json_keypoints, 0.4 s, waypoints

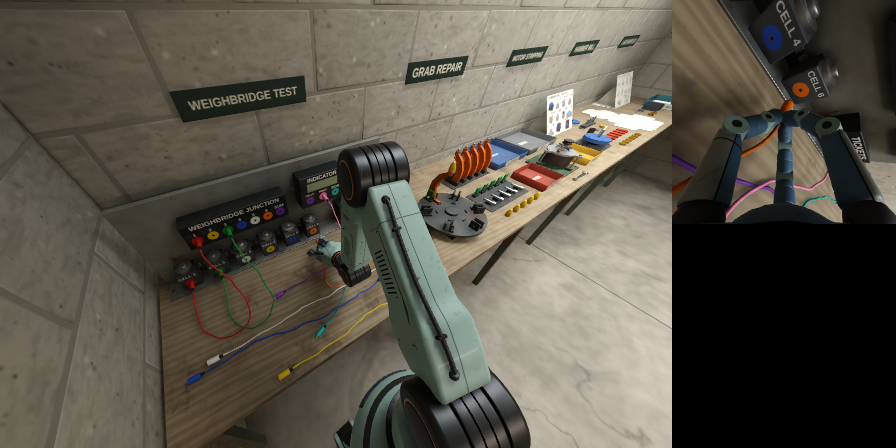R 561 -86 904, 90 -3 -44, 19 -87 45, 2, tips 0 -10 146, 6 3 145, -9 7 146. Base. Camera 40 166 1567, 62 -38 -69, -52 -85 0
{"arm": {"points": [453.3, -83.2, 956.5, 559.0, -76.6, 898.9, 563.3, -96.3, 908.9], "thumb": [0.0, -9.9, 146.5], "index": [5.5, 3.1, 144.8], "middle": [-9.2, 6.9, 146.3]}, "base": [0.0, 0.0, 0.000]}

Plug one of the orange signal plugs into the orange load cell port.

{"arm": {"points": [472.4, -103.3, 947.3, 578.3, -96.1, 890.5, 582.3, -113.6, 899.4], "thumb": [0.0, -5.9, 144.5], "index": [4.5, 3.1, 143.8], "middle": [-5.2, 2.9, 144.3]}}
